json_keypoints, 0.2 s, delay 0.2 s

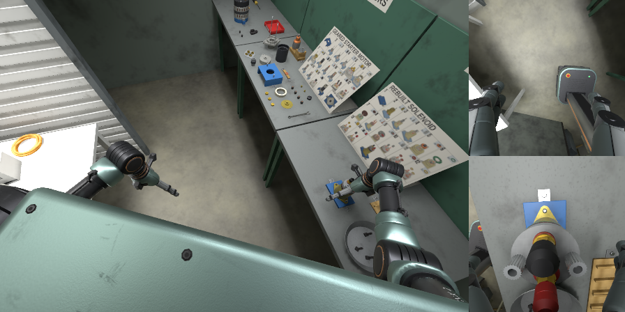R 506 -389 862, 1 0 -100, 50 -87 0, 126, tips 0 -101 126, 12 101 129, -12 102 129. L 293 359 980, 0 0 -100, 0 -100 0, 126, tips 0 75 145, 12 -74 147, -12 -74 147. Base. Camera 118 17 1660, 49 12 -86, 25 -97 0
{"right": {"points": [504.7, -389.1, 981.8, 469.4, -325.7, 861.5, 542.1, -452.4, 862.1], "thumb": [0.0, -101.3, 125.9], "index": [11.5, 101.2, 129.3], "middle": [-11.5, 102.1, 128.7]}, "left": {"points": [293.0, 359.0, 1099.9, 293.3, 286.1, 979.8, 293.1, 432.2, 980.0], "thumb": [0.0, 75.1, 145.4], "index": [11.5, -74.1, 146.5], "middle": [-11.5, -74.1, 146.5]}, "base": [0.0, 0.0, 0.000]}

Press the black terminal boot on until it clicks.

{"right": {"points": [509.2, -387.1, 981.9, 473.7, -323.6, 861.7, 546.4, -450.4, 862.1], "thumb": [0.0, -102.9, 124.9], "index": [11.5, 102.2, 128.4], "middle": [-11.5, 102.0, 128.8]}, "left": {"points": [293.2, 358.9, 1099.6, 293.6, 286.0, 979.5, 293.3, 432.1, 979.7]}, "base": [-0.2, 0.0, 0.000]}
